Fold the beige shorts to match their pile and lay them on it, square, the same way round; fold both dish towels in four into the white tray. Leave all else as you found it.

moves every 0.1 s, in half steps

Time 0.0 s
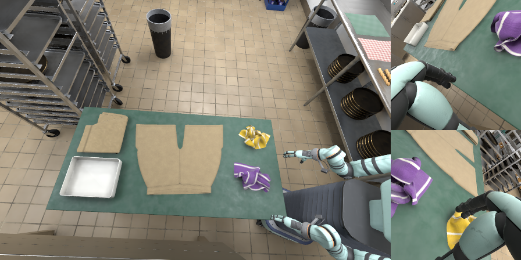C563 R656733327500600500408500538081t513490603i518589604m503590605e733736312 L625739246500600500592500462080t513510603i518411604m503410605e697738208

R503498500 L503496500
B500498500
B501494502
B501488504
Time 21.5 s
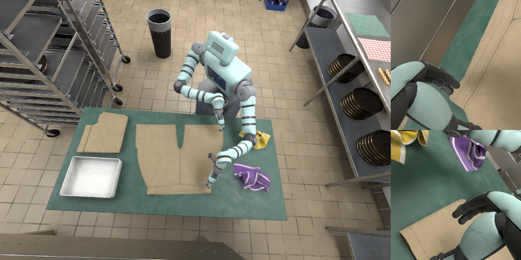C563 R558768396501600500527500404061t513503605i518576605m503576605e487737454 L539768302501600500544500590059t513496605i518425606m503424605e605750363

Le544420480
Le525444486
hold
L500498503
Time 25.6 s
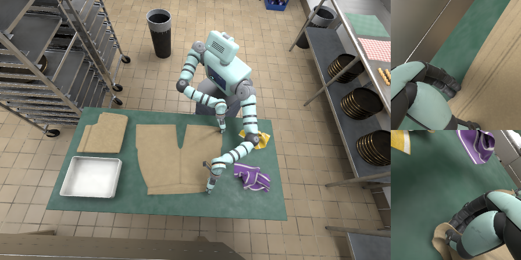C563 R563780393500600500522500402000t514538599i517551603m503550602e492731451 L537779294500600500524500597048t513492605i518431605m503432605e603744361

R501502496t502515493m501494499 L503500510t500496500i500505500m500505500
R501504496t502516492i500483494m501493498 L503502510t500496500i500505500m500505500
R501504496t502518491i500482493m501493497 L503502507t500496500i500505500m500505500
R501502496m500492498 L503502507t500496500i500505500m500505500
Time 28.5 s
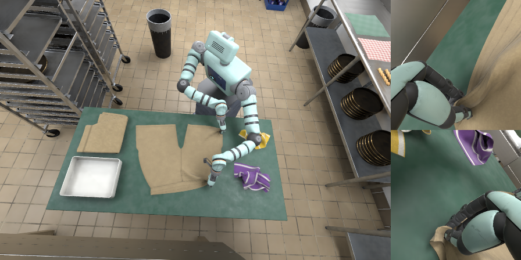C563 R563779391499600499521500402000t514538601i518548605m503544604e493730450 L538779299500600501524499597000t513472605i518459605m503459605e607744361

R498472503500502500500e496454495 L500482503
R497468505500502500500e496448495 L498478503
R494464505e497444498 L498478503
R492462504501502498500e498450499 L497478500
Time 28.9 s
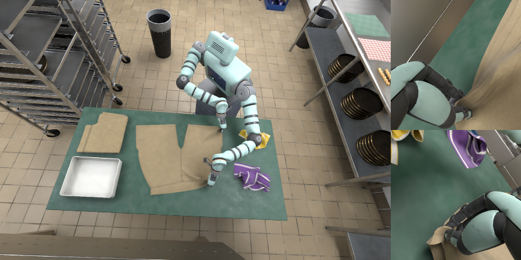C563 R563772391499600499520500402000t514538601i518549605m503544604e493718449 L538776299500600500524500597000t513472605i518459605m504460605e607743361

R493460503501504498500e496456502 L497476500
R492460504e496462502 L496476502498498499500
R490458503500502500500 L496474502
R489456505500504500500 L496476502
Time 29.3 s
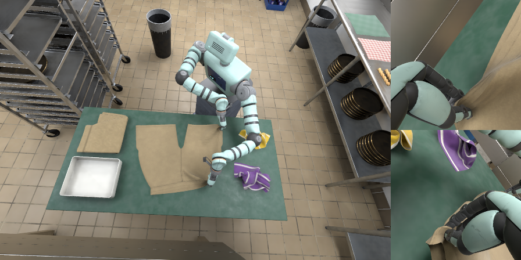C563 R561765391500600500518500402000t514538601i518549605m503544604e491709450 L537772299500600500523500597000t513472605i518459605m504460605e606741360

R488456506 L494474501
R487454505500502500500 L492472501
R483454503500504500500 L492472501
R482454504 L492472501499498502500
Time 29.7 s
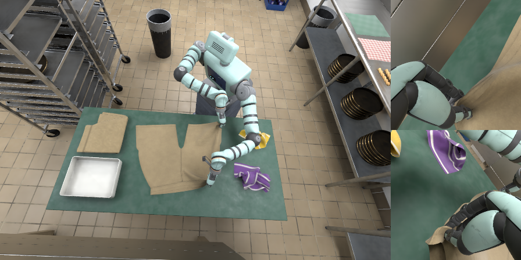C563 R557754391500600500515500401000t514538601i518549605m503544604e489703452 L535766298501600500523500597000t513472605i518459605m504460605e603739359

R479454505502504501500 L490474503
R477454505 L489474502
R475456504500504500500 L489474502
R475458504 L487474501
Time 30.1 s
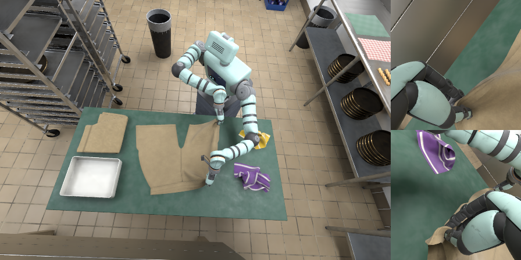C563 R552745392500600500512500401000t514538601i518549605m503544604e486697454 L533761298500600500522500598000t513472605i518459605m504460605e600737358

R475460504500504500500 L487474501
R474462506 L489476502500498500500
R474464506499502502500 L489478502
R474464506499502502500 L486478502
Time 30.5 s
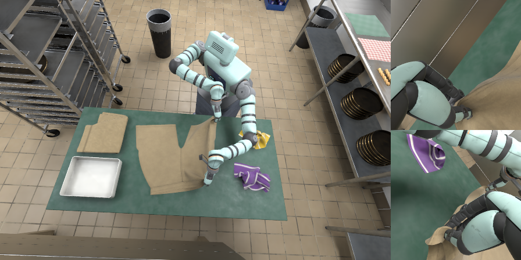C563 R546737392500600500511500401000t514538601i518549605m503544604e482693458 L530757298500600500521500598000t513472605i518459605m504460605e597735358

R475468504500504500500 L486478502
R475470504 L488480504
R475472504500502500500 L489482502
R477474505500502500500 L489484502
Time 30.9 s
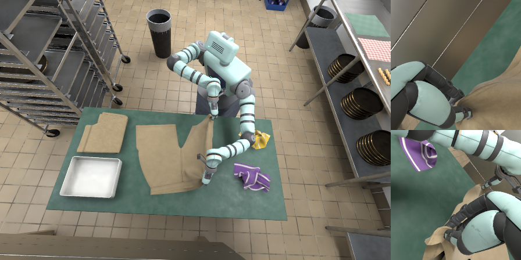C563 R541732392500600500509500400000t514538601i518549606m503544604e479690461 L527753297500600500521500598000t513472605i518459605m504460605e593733357

R477476505 L489484502
R479480505500502500500 L490486503
R482482504 L490486503498498499500
R488484504
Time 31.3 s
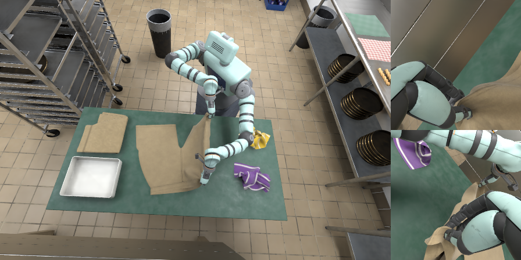C563 R536727392500600500508500400000t514538601i518549606m503544604e476688463 L525751297500600500521500598000t513472605i518459605m504460605e590732357

hold
R499496504 L500494503
hold
hold
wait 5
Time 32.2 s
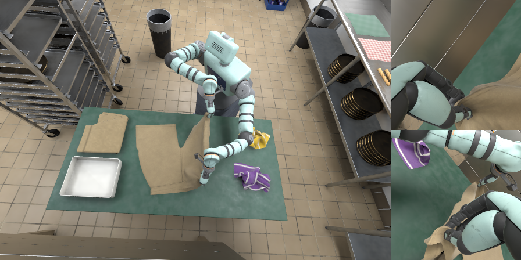C563 R535726392500600500508500400000t514538601i518549606m503544604e476688464 L524750297500600499520500598000t513472605i518459605m504460605e589732357

B502498500
B510492500
R498496503500502500500 B520484500
B529476500
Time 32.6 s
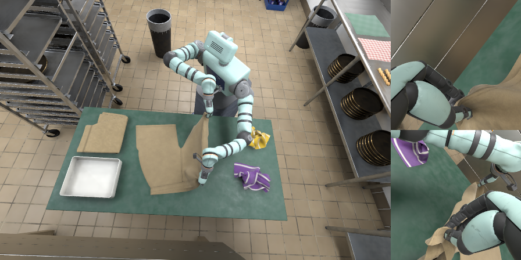C563 R531726392500600500507500400000t514538601i518549606m503544604e470688464 L520750297500600499520501598000t513472605i518459605m504460605e583732357

B537469500
B543465500
R501496506 B546462499
B547461499
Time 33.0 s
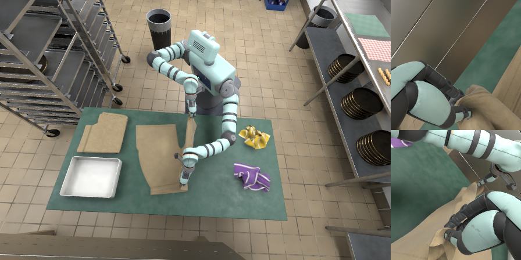C563 R509726392500600500507500400000t514538601i518549606m503544604e447688463 L498750297501600499520500598000t513472605i518459605m504460605e560732357

B545463500
B541466500
B535471499
B527478499
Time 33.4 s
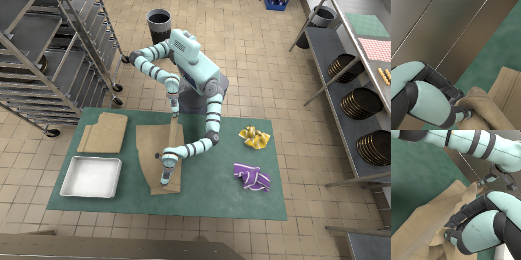C563 R481727392501600500507500400000t514538601i518549606m503544604e424688463 L470751297501600499521500598000t513472605i518459605m504460605e537732356

B517486500
hold
hold
hold
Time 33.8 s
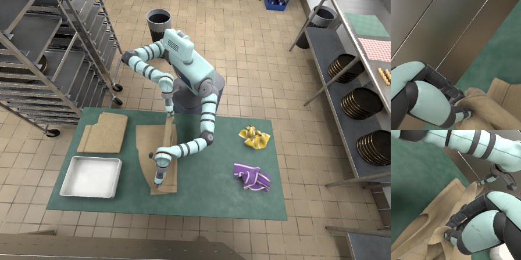C563 R476726392500600500507500400000t514538601i518549606m503544604e418688463 L465750297501600499521501598000t513472605i518459605m504460605e531732356

hold
R490498503500500500500
hold
R499496504
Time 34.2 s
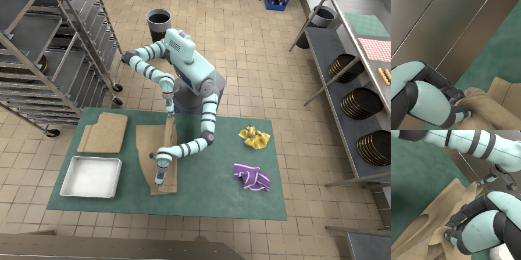C563 R476727392500600500507500400000t514538601i518549606m503544604e418688463 L465751296501600500521500598000t513472605i518459605m504460605e531732356

hold
hold
hold
hold
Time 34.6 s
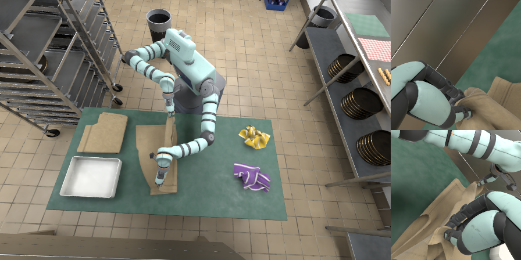C563 R477726392500600500507500400000t514538601i518549606m503544604e418688463 L466750296500600499520500598000t513472605i518459605m504460605e531732356

hold
hold
hold
hold
hold
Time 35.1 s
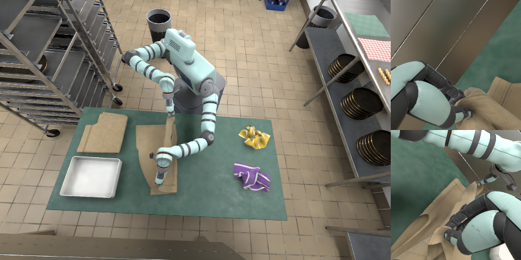C563 R477726392500600500507500400000t514538601i518549606m503544604e418688463 L466750296500600499521500598000t513472605i518459605m504460605e531732356

hold
hold
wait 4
R489498502 L499498504
R477500501500502497500 L497500505498500499500
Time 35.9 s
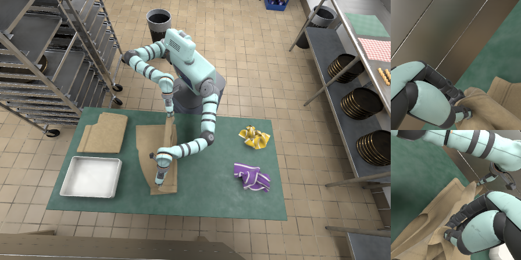C563 R475727391500600500507500400000t514538601i518549606m503544604e417688463 L466751297501600499521501598000t513472605i518459605m504460605e531732356

R470502501499502494500 L493502503500500497500
R467502501500502493500 L493502503
R463502501502502494500 L492504504500498497500
R463506501501502496500 L495506504
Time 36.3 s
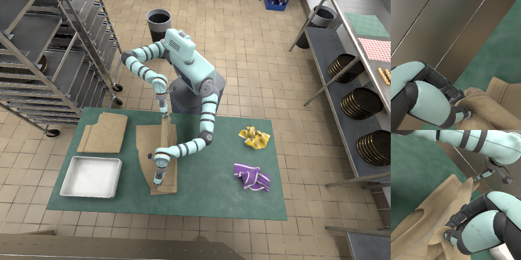C563 R468728391505600501505501400000t514538601i518549606m503544604e412692466 L464752297502600499520500598000t513472605i518459605m504460605e529732357

R460508501499502494500 L495506504
R458510500500502493500 L492506504500500497500
R455510497500504493500 L490506503498498496500
R454512499500504493500 L490506503500498497500
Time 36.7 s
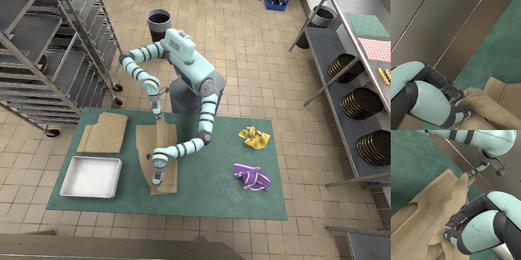C563 R458731390511599501503501400000t514538602i518549606m503544604e406697469 L462755296505600499519500598000t513472605i518459605m504460605e526733357

R454514499499502492500 L492508504500498497500
R454516499499502492500 L492508504
R454518499500504493500 L490510503500500497500
R455520497500504493500 L490510503498498496500
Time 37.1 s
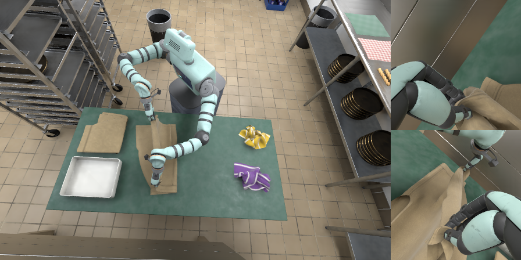C563 R448735389517599500501500400000t514538602i518549606m503544604e401704473 L460758296507600499518500598000t513472605i518459605m504460605e524734358

R455522497500504490500 L492510504498498496500
R457522499500502490500 L491510506501500496500
R458524500499502492500 L489510505499500494500
R458526500499504492500 L490510503498498496500
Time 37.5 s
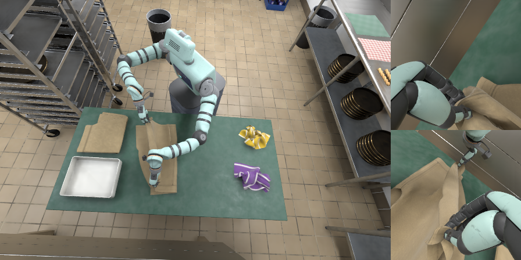C563 R438741388524597500499500400000t514538602i518549606m503544604e397711477 L458761296511599498517500599000t513472605i518459605m504460605e520734358

R458530500500504493500 L492512504498498496500
R464532499500502493500 L491512506498498496500
R466534500499502492500 L492512504501498496500
R466534500499502492500 L492510504501500496500
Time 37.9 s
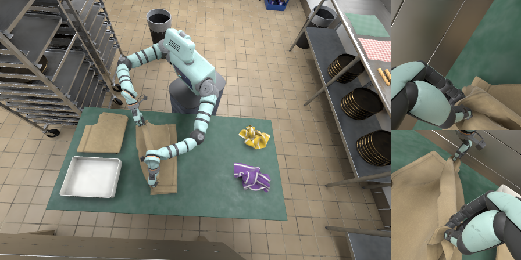C563 R430749387530595499497500400000t514538602i518549606m503544604e395718480 L456765297514599498516499599000t513472605i518459605m504460605e517735359

R467534498499504492500 L492510504498500496500
R471536499500504493500 L492510504498498496500
R473536500499502494500 L495510504498498496500
R474534501499502494500 L495508504
